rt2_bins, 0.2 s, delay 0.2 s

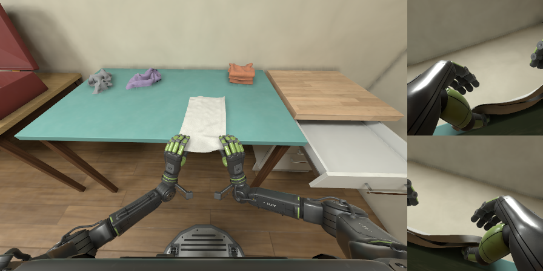R 452 -72 817, 90 40 17, -15 -7 99, 44, tips 15 17 124, 21 78 126, 4 75 126, -12 76 122, -28 77 109. L 455 67 814, 89 -42 17, 15 -7 -99, 49, tips 15 -12 125, 21 -77 126, 4 -76 125, -13 -77 122, -27 -78 109. Base. Head 0 48. Camera 99 0 1252, 67 0 -74, 0 -100 0

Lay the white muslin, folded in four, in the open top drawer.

0 128 128 128 128 128 128 175 128 130 128 128 126 128 128 125 128 128 125 128 128 126 128 128 128 127 128 128 128 163 128 126 128 128 131 128 128 130 128 128 131 128 128 131 128 128 128 128 128 128
